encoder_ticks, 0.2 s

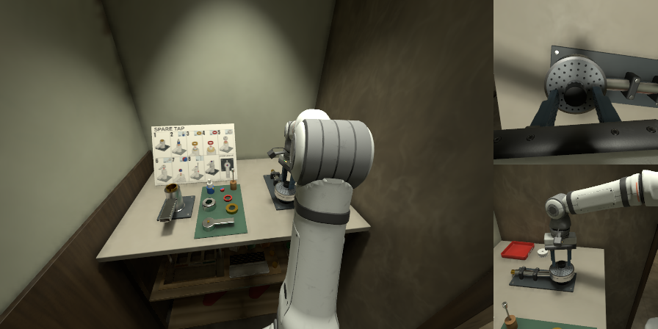R joints 29 15 94 0 71 61, 496 -240 951, -1 1 -100, 100 0 -1, 48. Torso joints 312. Base. Camera 9 119 1369, 82 -29 -49, -34 -94 0
2378,2215,3123,2052,2861,2738,48,312,0,0,2048

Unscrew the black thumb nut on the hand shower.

2379,2218,3126,2054,2859,2930,48,312,0,0,2048
